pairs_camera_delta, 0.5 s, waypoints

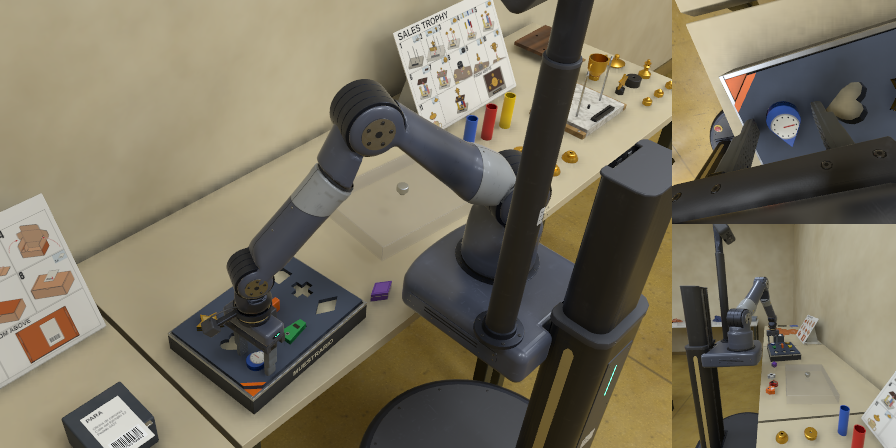R -151 253 1488, -2 76 65, -76 -43 48, 61. Base. Camera 1232, 2 -76 -65

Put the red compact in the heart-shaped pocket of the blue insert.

position x=+20 y=-48 z=-7 rotation rx=+0.1 ry=-1.5 rz=-1.3 | base forward=+0 left=+0 turn_left=+0.0
